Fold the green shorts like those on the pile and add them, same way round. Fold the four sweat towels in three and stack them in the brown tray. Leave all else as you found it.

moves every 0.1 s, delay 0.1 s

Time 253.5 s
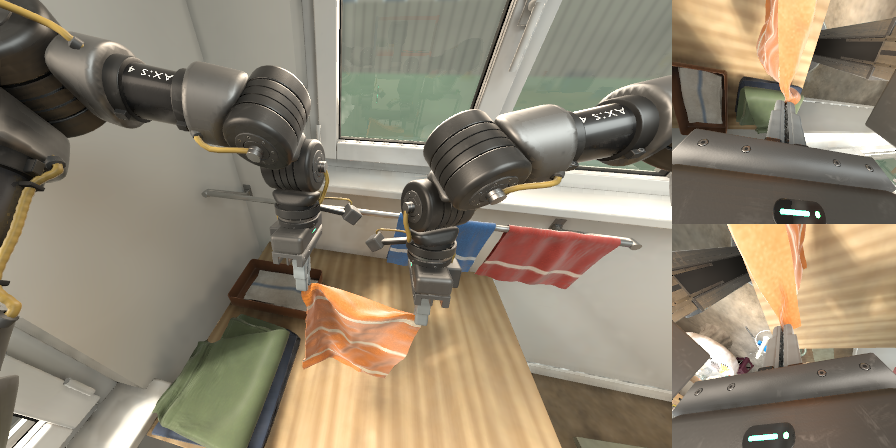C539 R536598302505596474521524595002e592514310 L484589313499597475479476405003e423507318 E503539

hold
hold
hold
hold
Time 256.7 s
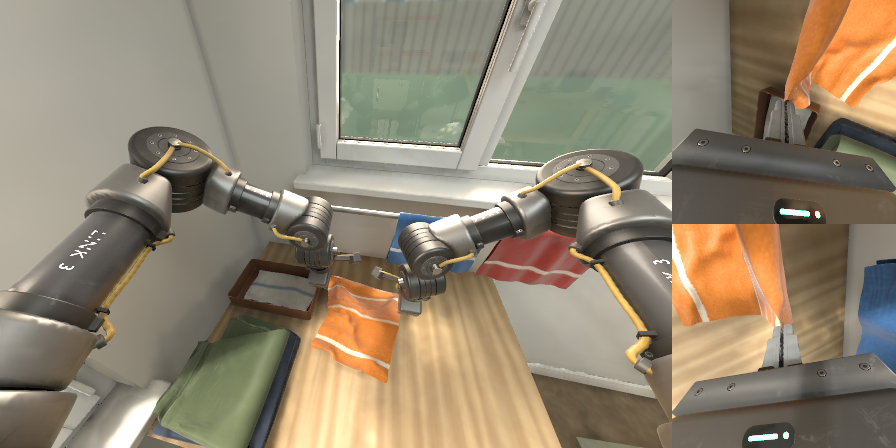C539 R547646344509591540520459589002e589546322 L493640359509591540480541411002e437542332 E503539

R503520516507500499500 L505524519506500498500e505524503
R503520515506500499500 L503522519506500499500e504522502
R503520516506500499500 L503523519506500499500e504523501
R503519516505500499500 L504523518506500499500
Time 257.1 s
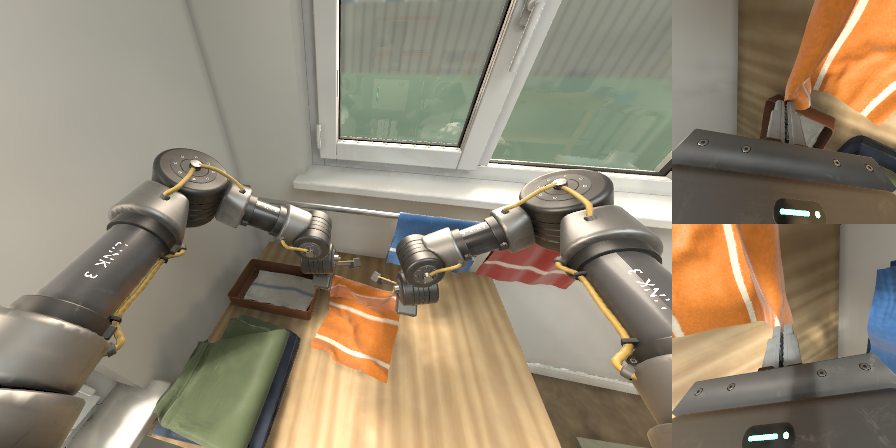C539 R548654350511587548519451585002e588554322 L494649367510588547481548415002e439550333 E503539

R503519515505499499500e505525498 L505523517505500498500e500527499
R503520514e507525497 L504523516e498529499
R504520512502500500500 L503522516502500499500e499527499
R503519512 L503522516
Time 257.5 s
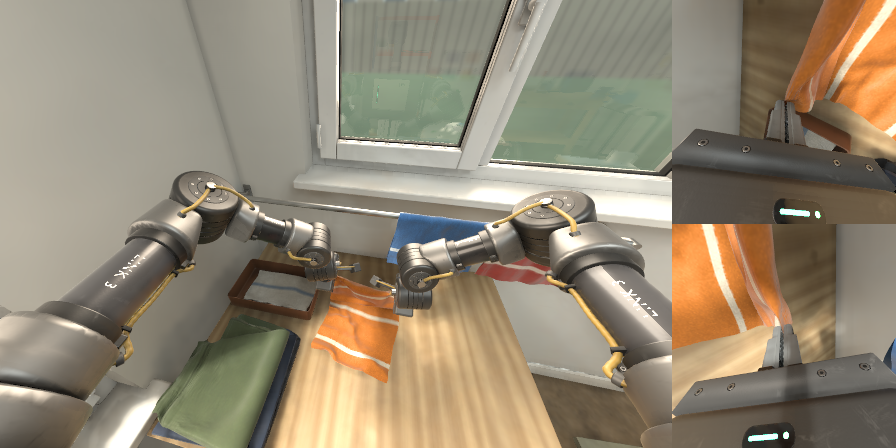C539 R550662356512584553518446582002e590563322 L496659374512584553482554418002e439560333 E503539

R502519512501500500500e505519497 L503522515
R502518512e506523495 L503521514501500500500e505523497
R503518511501500500500e505522495 L503520514e503527496
R503518511e501516497 L504520514
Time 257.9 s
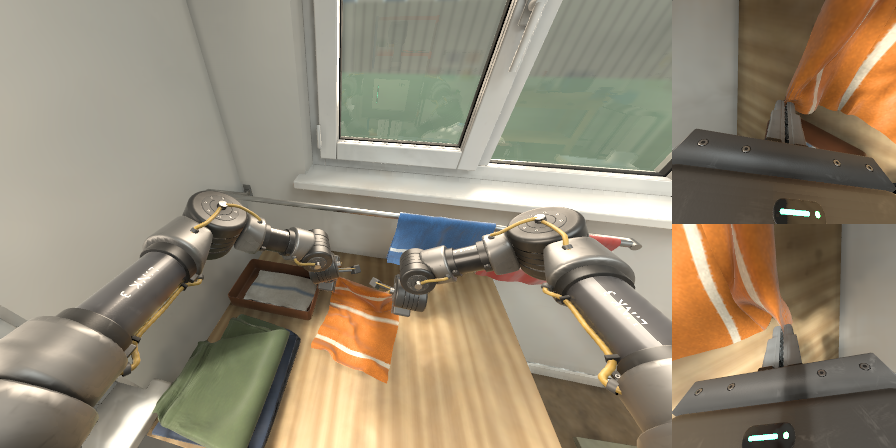C539 R551670361512584554518445582002e591571321 L497667380512584553482555418002e442569332 E503539

R502517511501500500500 L503520514501500500500
R501516511 L503518513
R502515510500500500500 L502518513500500500500
R503515510499500500500 L503517513499500500500
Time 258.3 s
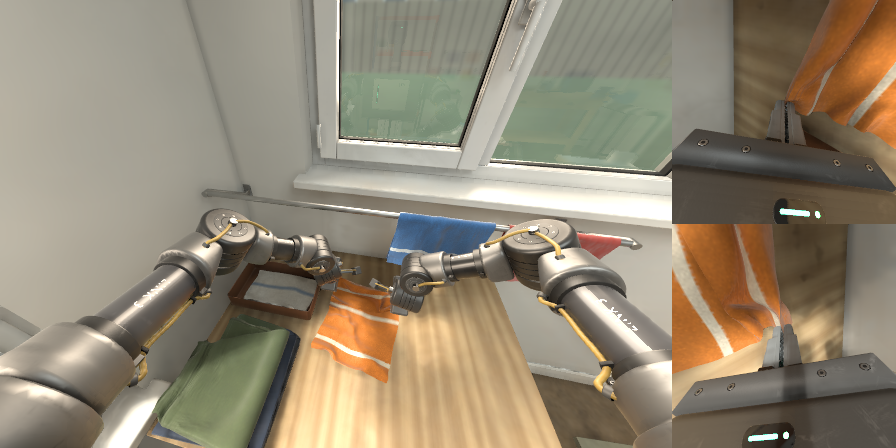C539 R552677366512583554518444581002e590577320 L499676386512583554482555419002e446579330 E503539

R503513510 L503516512
R502509506 L501510508
hold
hold
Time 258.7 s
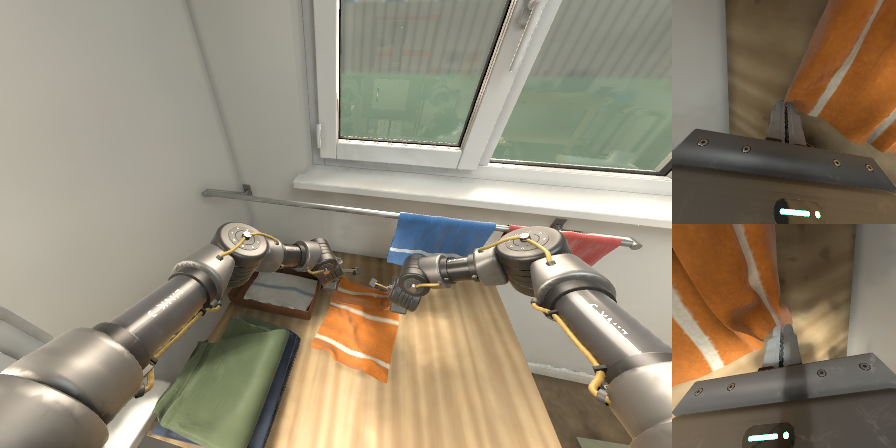C539 R553682369512584553518445582002e589579319 L500681390512584553482554418002e449584328 E503539

R499499500
hold
hold
R500499500500500500516 L501499500500500500516
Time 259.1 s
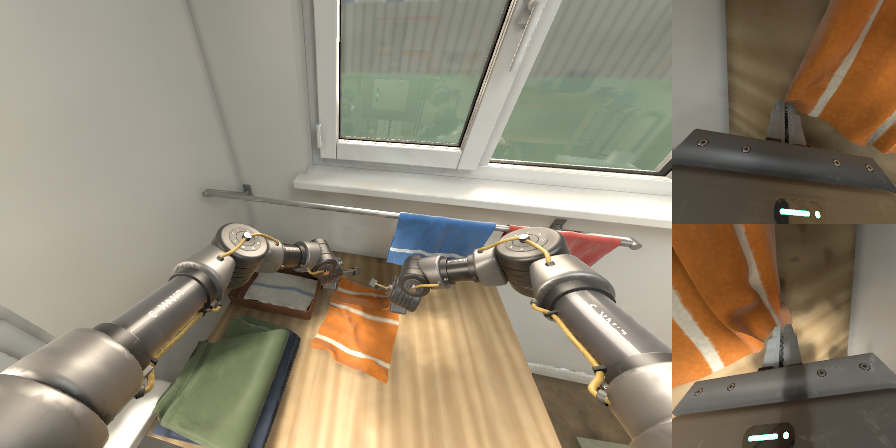C539 R553682369512584553518445582002e589580319 L500681390512584553482554418002e449584328 E503539

R500498500499500501532 L501498500500500500532
R500496499 L501496499
R500495498500500500534 L499495498500500500538
R499494496 L499494496
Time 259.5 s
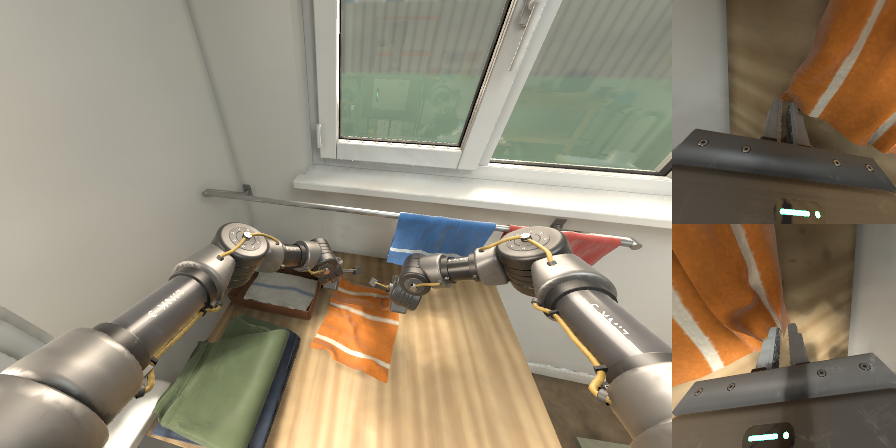C539 R553681369511584553519446582020e590579319 L500681390512584553482554418016e449583328 E503539

R498492494500500500508 L498493494500500500512
R496490490499500500500 L499489489499500500500
R493489486498500501503 L499486483498500501504
R490487483497500501500e498489503 L499484478497500501500
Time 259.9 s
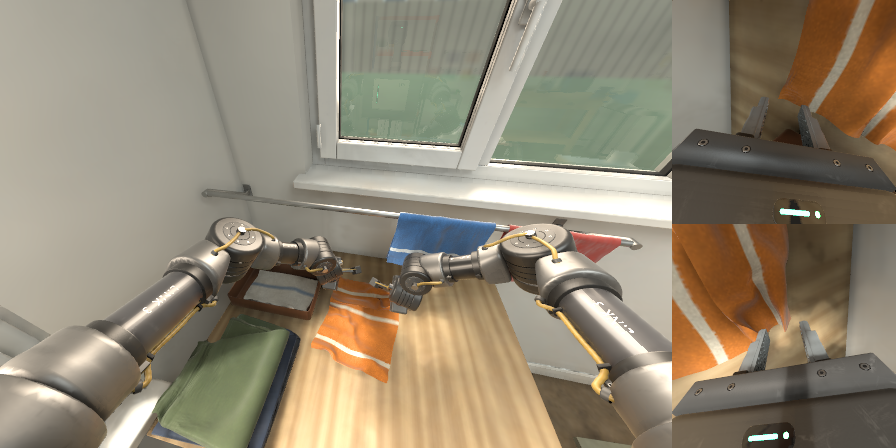C539 R552678367511584553518446582043e591577319 L499678388512584553482554418043e446580329 E503539

R490487481496500501505 L499485475496500501505
R488487480494500501500 L499487472494500501500
R488488478492500501505 L499487470492500502505
R487487478491500502500 L500488467490500502500
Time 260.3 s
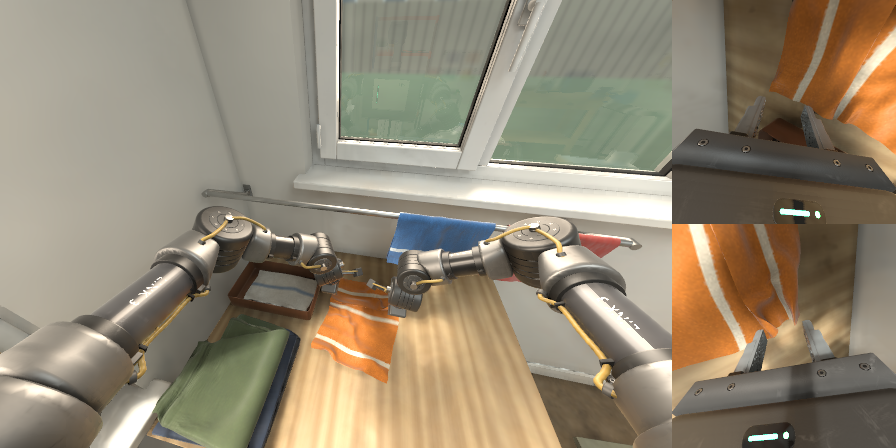C539 R548674360510587548519451585051e590574320 L499672379511587549481550415052e443575331 E503539

R487489477490500502504 L501489466490500502504
R487490478489500502500 L501491466489500502500
R486490478488500502500 L502493466488500503500
R486491479488500503500 L502494467487500503500
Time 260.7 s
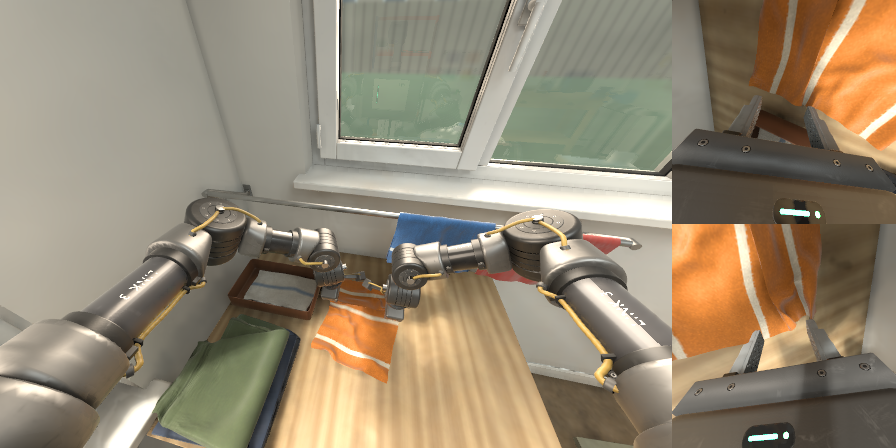C539 R543669351508593537520463591060e589570321 L499668365508593537480538410061e441571332 E503539

R487492479487500503504e495491502 L502495467486500503504
R488493481486500503500e495493502 L502495469487500503500
R489494484488500502500e495494502 L503496473488500503500
R493497489492500502500e497498501 L502498482492500502500
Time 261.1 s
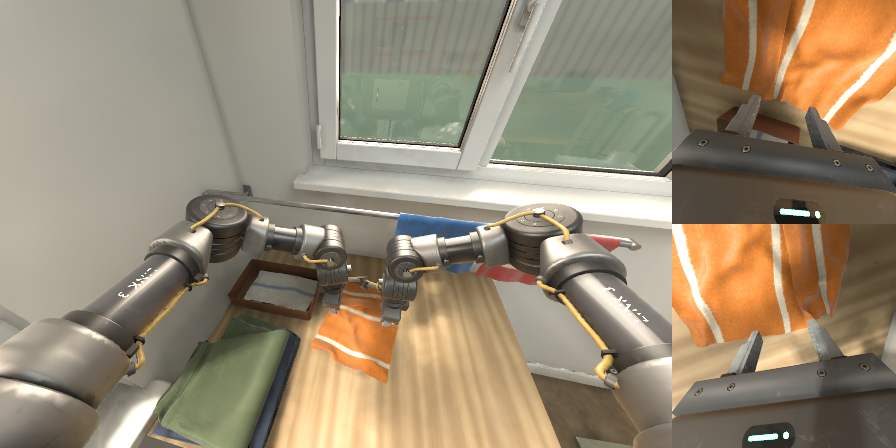C539 R538666343504598520521479596064e587568322 L499666353505598520479521404065e443569332 E503539

hold
R500500499499500500500
hold
hold
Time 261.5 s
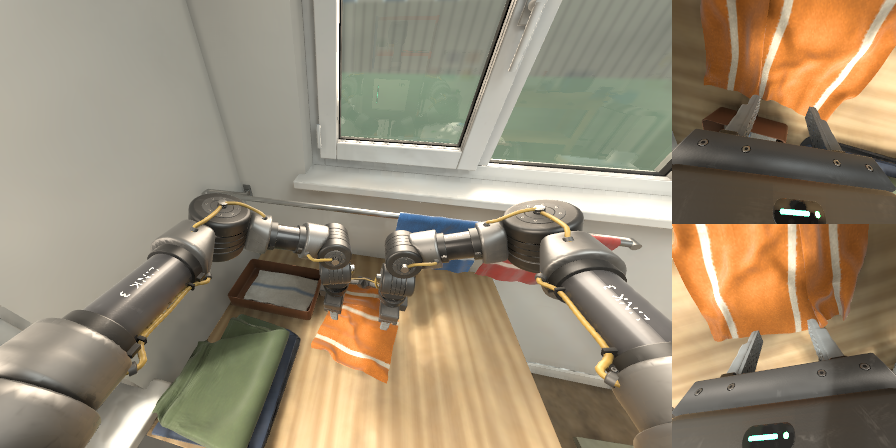C539 R536665341502599513521487597064e586566322 L500665348503599514479514403065e444569332 E503539

hold
R500507495499503500497 L501507501499503500497
R499514491497506501500 L503514502497506501500
R499520489496508501500 L504520502496508501500
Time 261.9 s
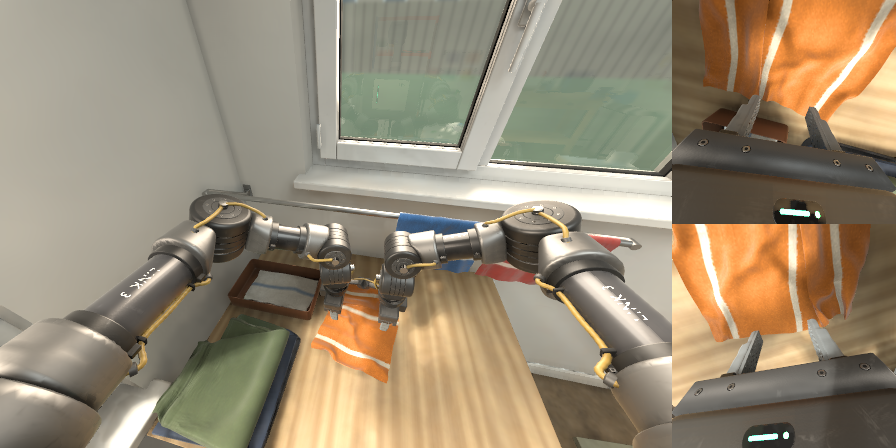C539 R536666340503599512524487596064e586567323 L500667349503599512476513404063e445569332 E503539

R499522490496508501497 L505521502495508501496
R500524492496508501500 L503523502495508501500
R499524494496507502500 L502523502495507501500e514512495
R499524498495504502500 L501524500496505501500e515513495
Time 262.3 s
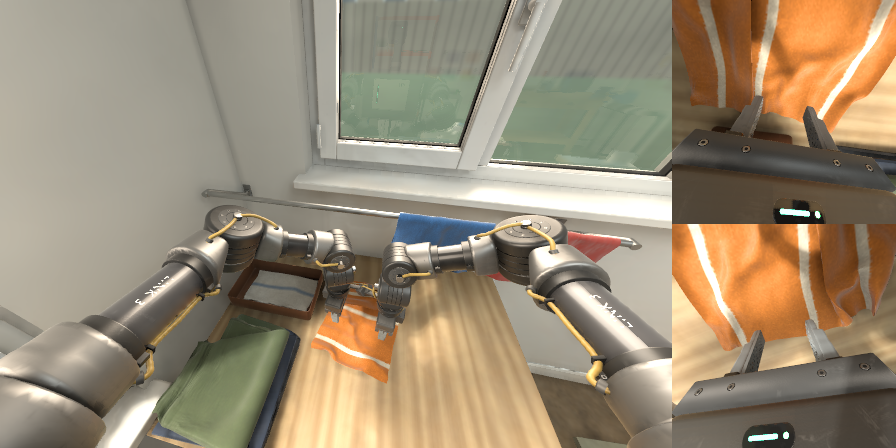C539 R536675336502600506534493594058e585574322 L502675350502600505466506406058e449574330 E503539

R500524499495502502500 L500523500496502502500
R500522500 L500522499
R500518500498500501500 L500518500498499501500
R500511500 L499511500
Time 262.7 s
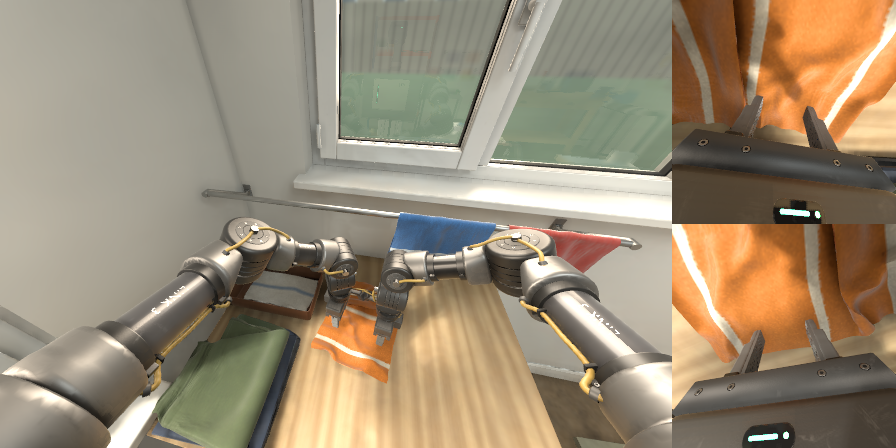C539 R535684336500600501537499593058e584581320 L502684350500600500463501407058e455580328 E503539

R500504500
L500500500
hold
hold
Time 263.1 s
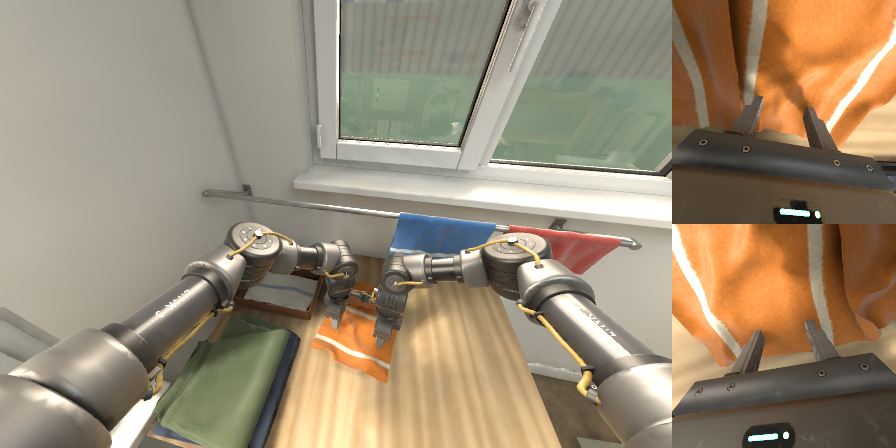C539 R535686336500600500537500593058e584583320 L502686350500600500464500407058e456582327 E503539

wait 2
R500501500 L500501500
R500502500 L500502500
R500503500 L500504499
R500503500 L500504500
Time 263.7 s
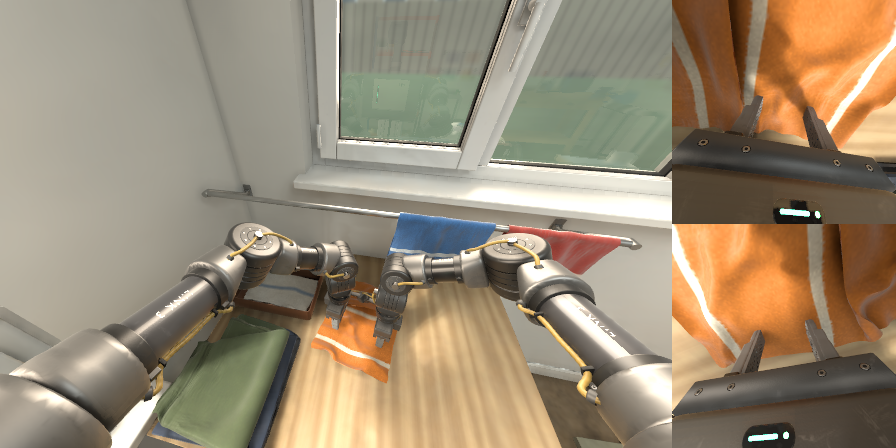C539 R535687336500600500537500593058e584583320 L502686350500600500464500407058e456582327 E503539

R500504500 L500504500500500500497
R500503499500500500490 L500503500500500500490
R500503499 L500504499
hold
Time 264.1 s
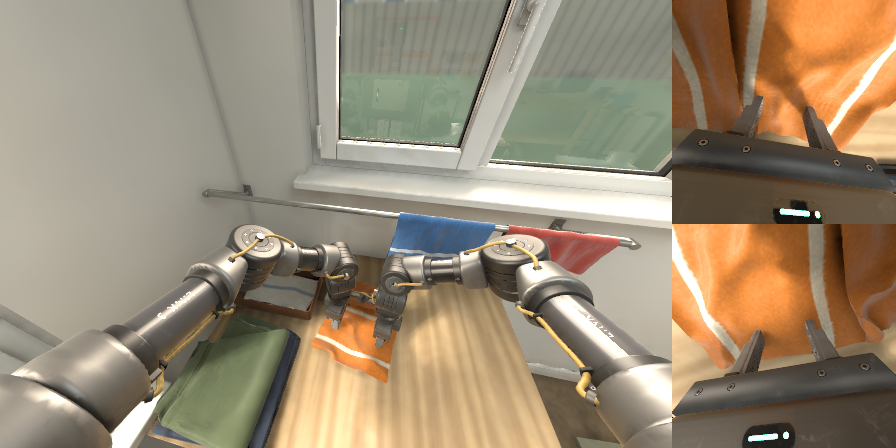C539 R535687336500600500537500593058e584584320 L502687350500600500464500407050e457583327 E503539

hold
hold
R501504501
R501503501500500500490 L500503500500500500492
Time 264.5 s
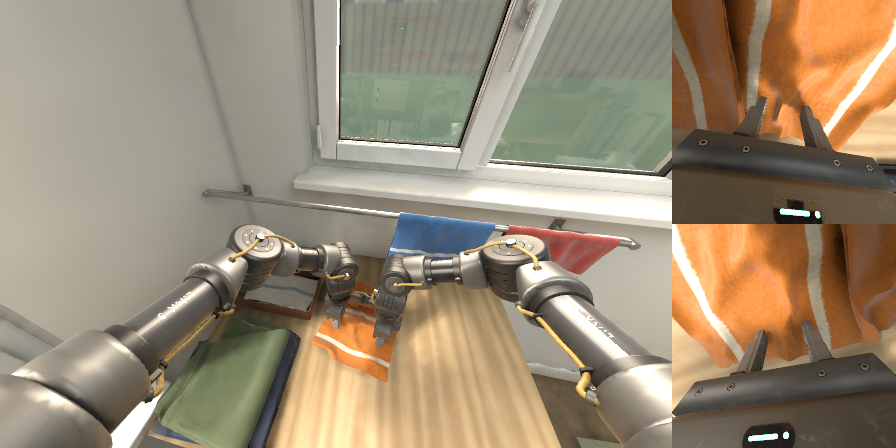C539 R535687336500600500537500593048e584584320 L502687350500600500464500407048e457583327 E503539

R501503500500500500490
hold
L500504500
R501503500500500500493 L500504500500500500492
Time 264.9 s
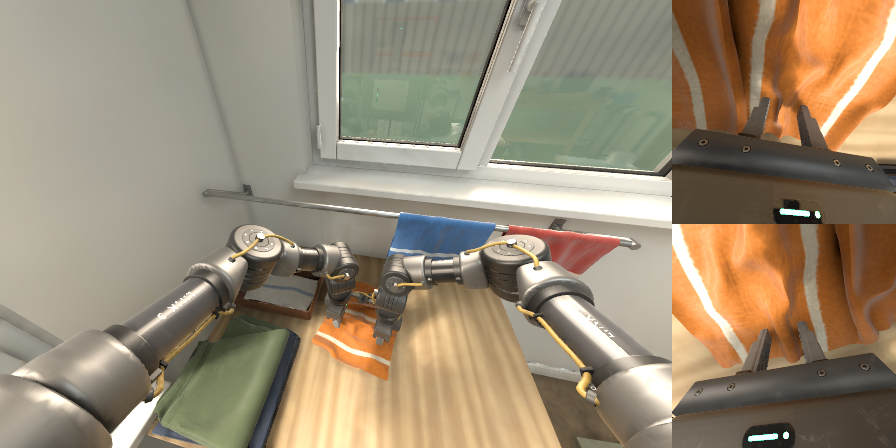C539 R535687336500600500537500593038e584584320 L502687350500600500464500407040e457583327 E503539

L500503500
hold
R501503500500500499504
L500504500
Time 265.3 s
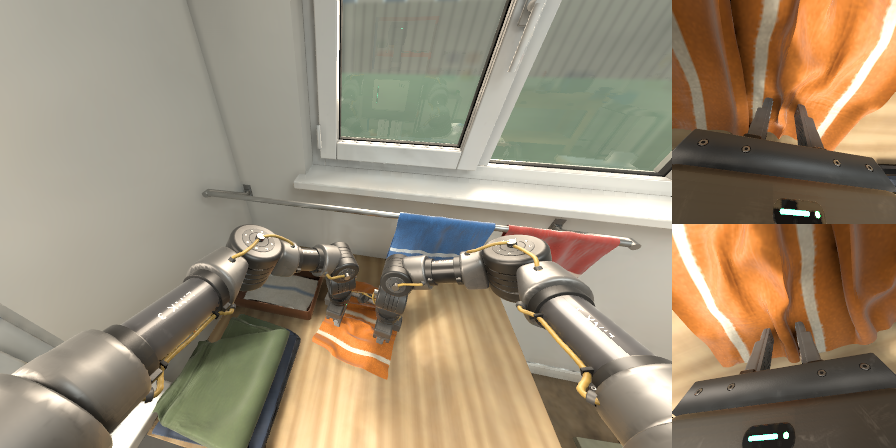C539 R535687336500600500537500593032e584584320 L502687350500600500463500407033e457583327 E503539

hold
R501504500500500500490 L500503500500500500490
R501503500500500500490 L500503500500500500490
L500504500500500500490
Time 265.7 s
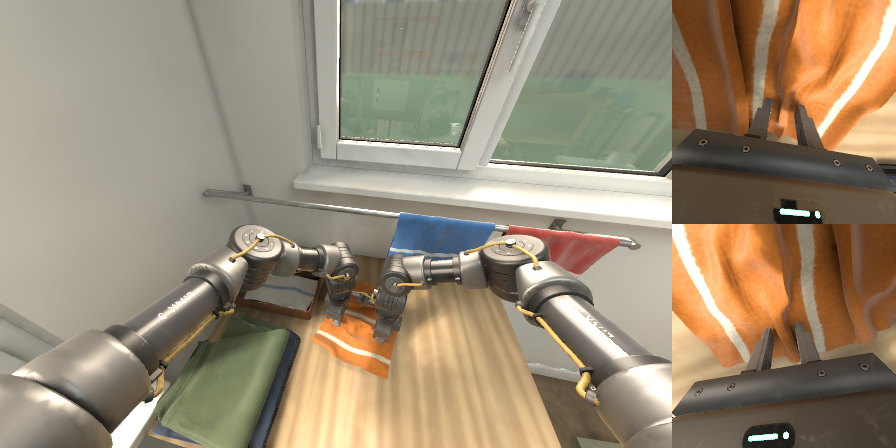C539 R535687336500600500537500593023e584584320 L502687350500600500463500407032e457583327 E503539

R501503501
hold
R501504501
R501504501500500500493 L499503501500500500493
R501503501
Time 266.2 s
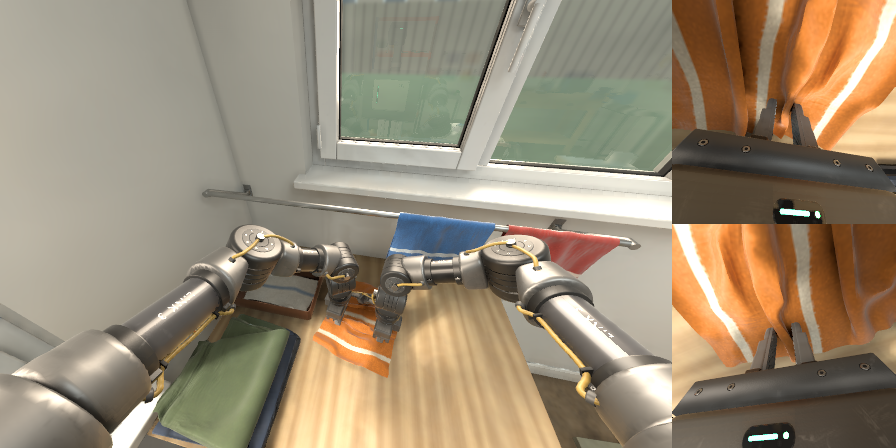C539 R535687336500600500537500593022e584584320 L502687350500600500463500407017e457583327 E503539

L499504501
hold
R501503500500500500493 L499504500500500500493
hold
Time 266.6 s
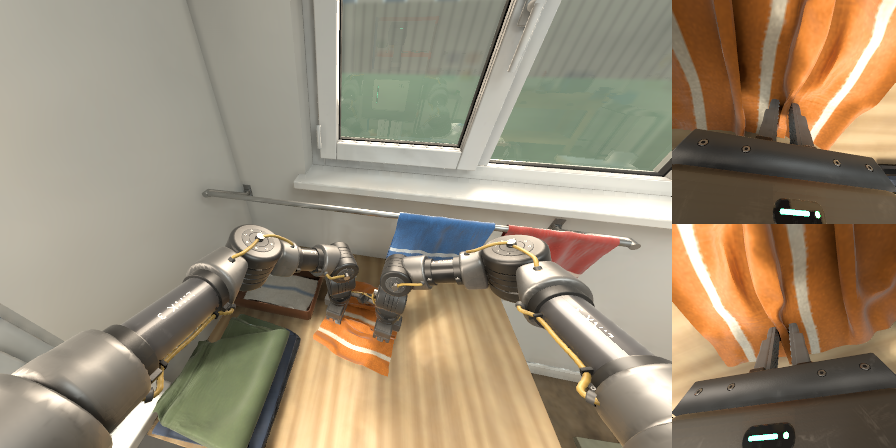C539 R535687336500600500537500593011e584584320 L502687350500600500463500407010e457583327 E503539

R501504501500500500494 L500504500499500500495
R501503501500500500494
R501503501500500500495
R501503501500500500495
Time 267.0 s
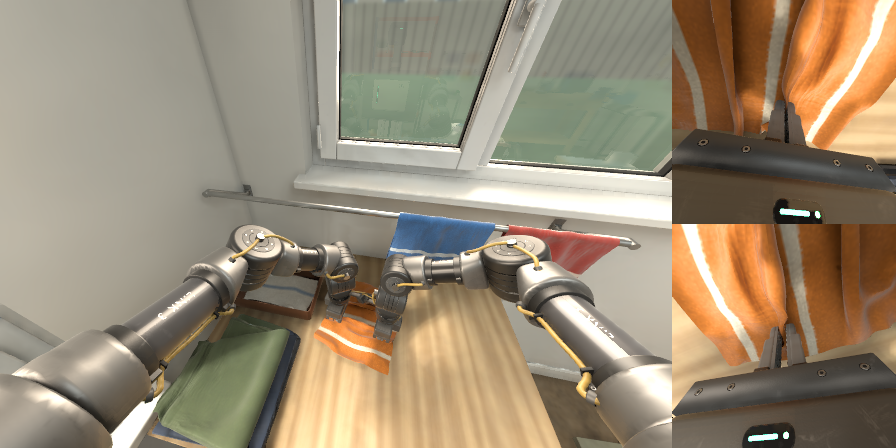C539 R535687336500600500537500593009e584584320 L502687350500600500463500407003e457583327 E503539

R501503501500500499495
hold
hold
L499503500
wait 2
R501494501 L499494499501500500500
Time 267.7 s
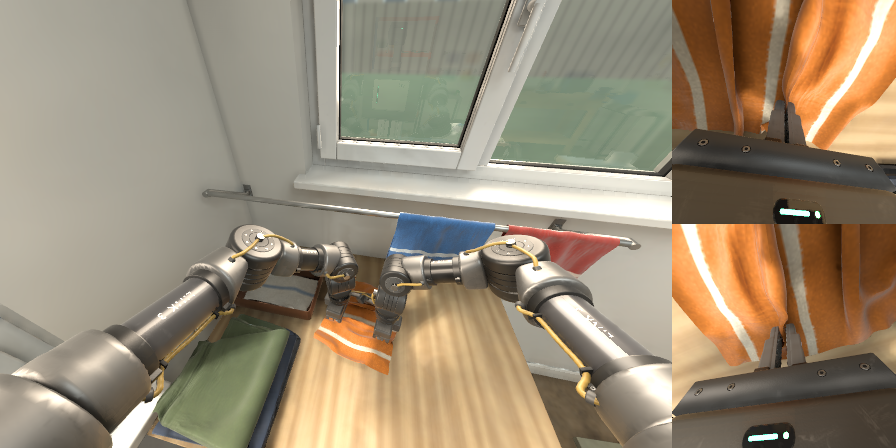C539 R535687336500600500537500593008e583584320 L502687350500600500463500407003e457583327 E503539

R501484501501500500500 L499484499
R500476501 L500475500
R500473499501500500500 L500472500501500500500
R500472499501500499500 L500472499502500499500
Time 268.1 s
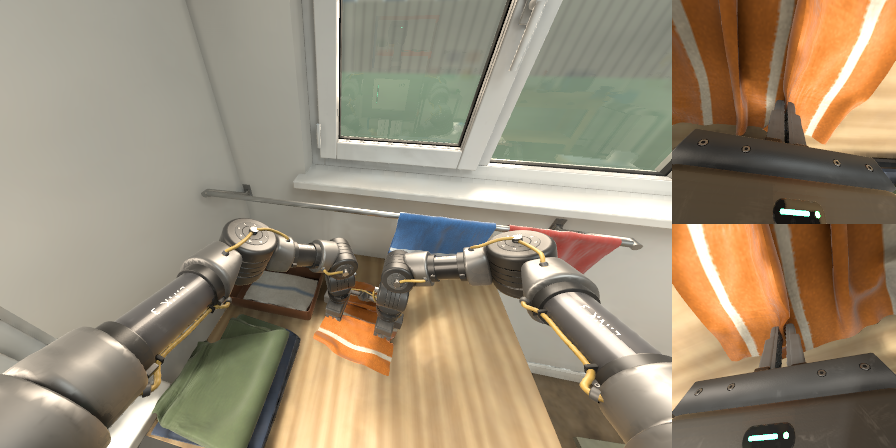C539 R536682336500600501537499593008e585581320 L502682349501600501463501407003e454580328 E503539

R500471500501500499500 L499471500
R499470501501500499500 L498470501502500500500
R499469501501501499500e503478503 L498470501
R498469501501501499500e499475504 L497469501502501501500
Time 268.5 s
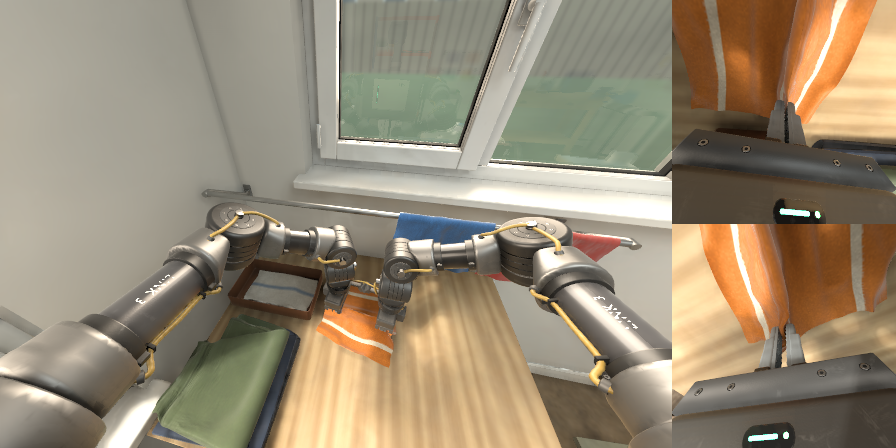C539 R536671336501600503537497593008e587574321 L502671350501600503463504407003e450572330 E503539

R496467502502501500500 L496467502
R493467502e495473504 L494467502502501501500e493474503
R491467502501501499500e491466504 L492467503e492473503
R490467502501501499500 L491467503502501501500
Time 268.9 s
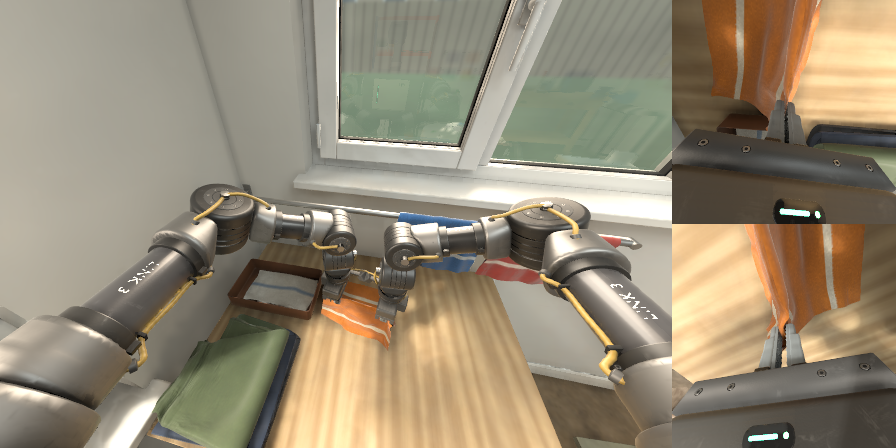C539 R534658337501600505538494592008e587564323 L500658350500600506462505408003e447563332 E503539

R490466503502501499500e488465502 L490466504502501501500
R489465504e487462501 L490465504502501501500e492467499
R489466504501501499500e486464500 L490466504502501501500e493464498
R488466503501502499500e486467498 L489466504502501501500e492467498
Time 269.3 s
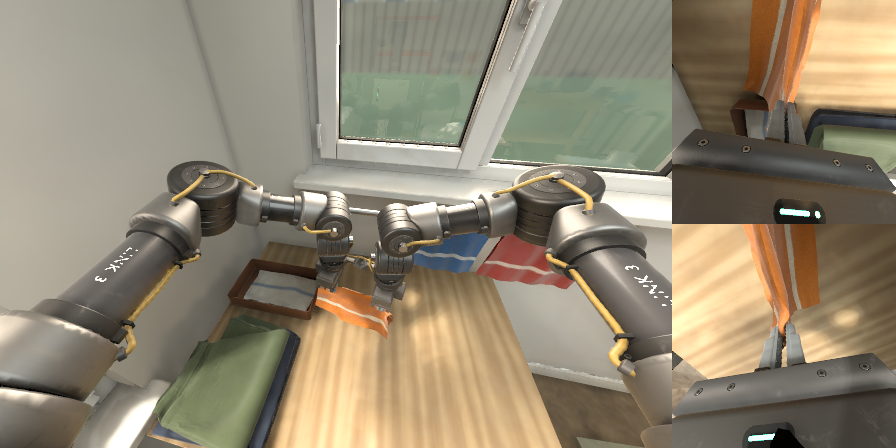C539 R530645338503600507539492592008e582550324 L496645352499600509461508408003e443552332 E503539

R488466503e486465496 L488467504502501502500e490471497
R487467503502502500500e486465495 L488467505502501501500e492467495
R486466504 L487466505503502501500e492464493
R486468504502501500500 L486467505502502501500e490469493
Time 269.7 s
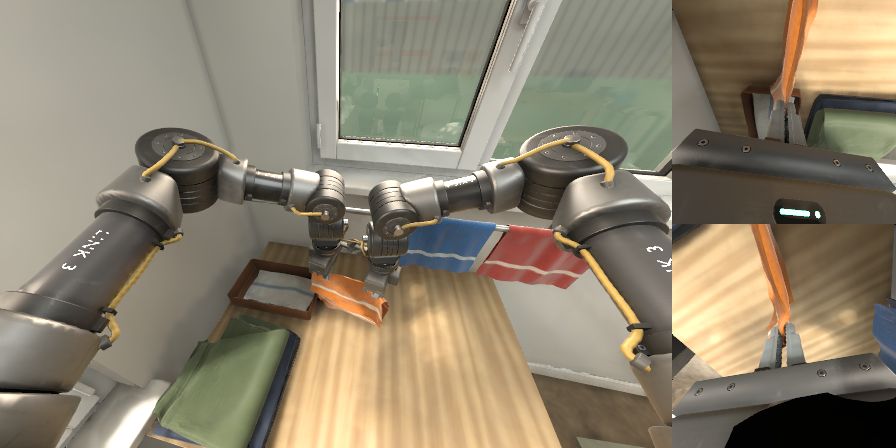C539 R526632339504600509541490591008e576536322 L492632354498599512460510409003e440539331 E503539

R485468505501501500500e485473493 L485468505502501502500
R484470505502502500500e482469491 L484470507502501502500
R483470506e481471491 L484471507502501502500
R483473505502502500500 L483473507502502501500
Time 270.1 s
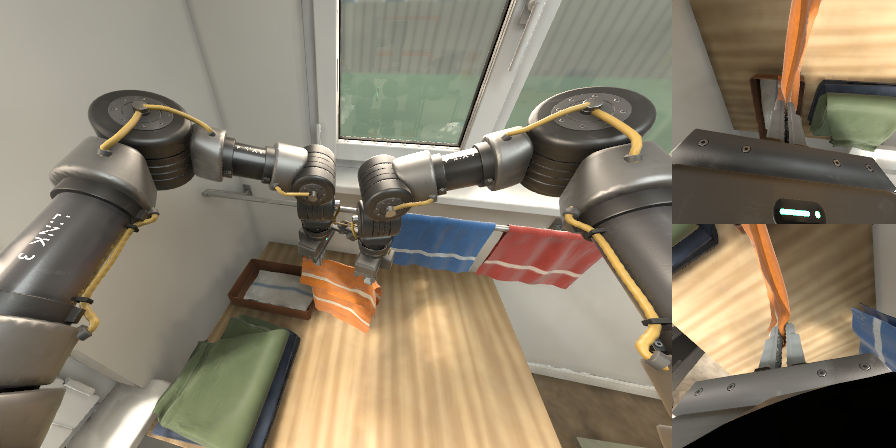C539 R520619341504599511543488590008e571525320 L486619356496599515458512410003e435528328 E503539

R483475506 L484474507503501501500
R483479507502501500500 L483478508503501501500e489480491
R482479509502501500500 L483480511503501502500e493476489
R481481510502501500500 L482482513503501502500e493480490
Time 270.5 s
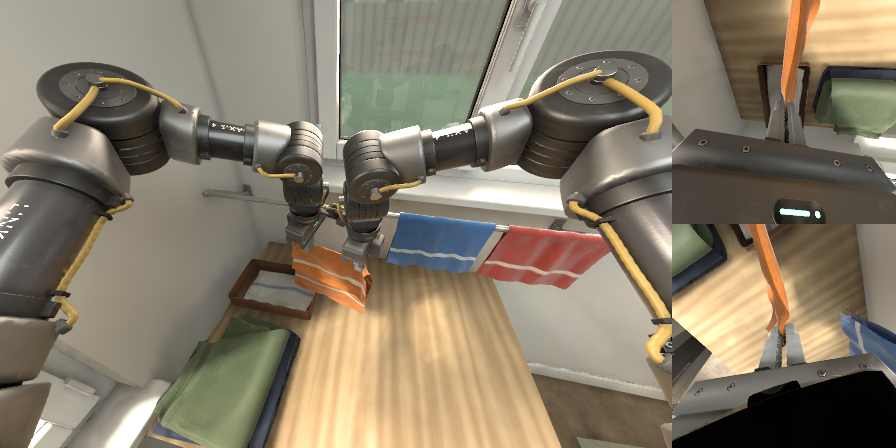C539 R512608344504599514544486589008e563517317 L479608359495598519456514411003e429518324 E503539

R481483511502501500500 L483483514503501502500e491486493
R481486512502501500500 L482485515e490491495
R482487513502501500500 L483487515502501501500
R488492509 L489492510
